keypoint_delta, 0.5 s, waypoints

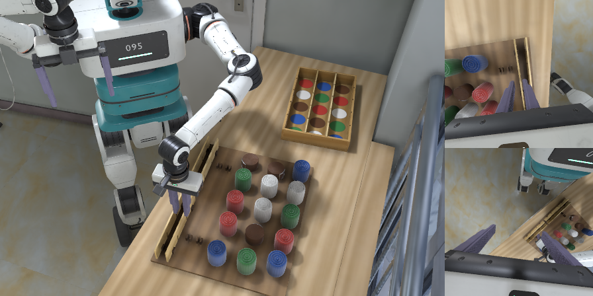R -347 687 821, 0 100 0, 96 0 29, 128. L -121 1046 729, 0 100 1, -96 0 29, 22. Base. Camera 1935, 0 73 68, 100 0 0

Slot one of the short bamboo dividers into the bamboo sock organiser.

R501500500 L495512496500500498500500498 B500500500
